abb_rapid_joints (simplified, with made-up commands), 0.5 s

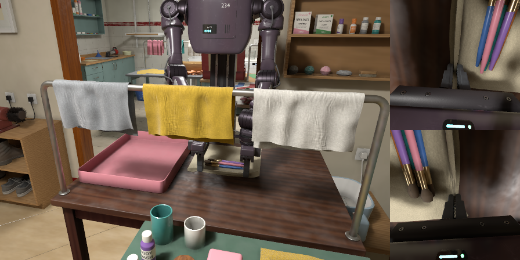R joints 21 -7 -29 56 -16 -77 -45, 488 4 13, 1 0 -100, 100 0 1, 2. L joints 9 2 -6 72 -17 -80 -67, 488 179 13, 1 0 -100, -100 0 -1, 8. Torso joints 890. Base. Camera 1380 200 510, -91 -22 -35, -24 97 0
T_ROB_R: MoveAbsJ [20.6,-7.2,-28.9,56.3,-15.8,-76.9,-45.1], v10, fine, tool0;
T_ROB_R: g_MoveTo 1.9;
T_ROB_L: MoveAbsJ [9.2,1.8,-6.0,72.4,-16.9,-80.4,-67.5], v10, fine, tool0;
T_ROB_L: g_MoveTo 7.8;
Set_torso [890.5];
Set_base [0.0,0.0,0.0];

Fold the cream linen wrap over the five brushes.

T_ROB_R: MoveAbsJ [19.2,-6.3,-29.9,58.6,-15.5,-76.9,-44.6], v20, fine, tool0;
T_ROB_R: g_MoveTo 2.3;
T_ROB_L: MoveAbsJ [7.9,2.1,-6.6,73.9,-16.8,-80.2,-67.1], v20, fine, tool0;
T_ROB_L: g_MoveTo 6.9;
